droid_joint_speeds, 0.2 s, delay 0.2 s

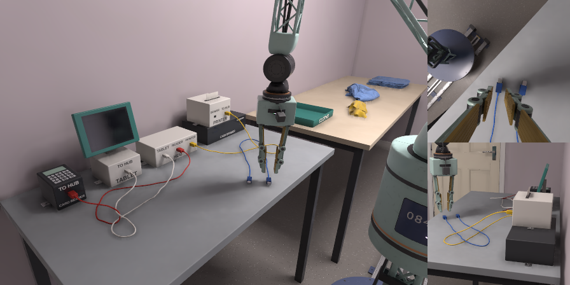R joints 69 35 141 2 4 -107, 204 -458 887, 0 0 -100, 58 -81 0, 31. Torso joints 159. Camera 1011 -2 1358, -69 -61 -39, -67 74 1

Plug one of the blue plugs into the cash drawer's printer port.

[0.00, 0.18, 0.02, 0.21, -0.21, -0.20, 0.82, 0.000]
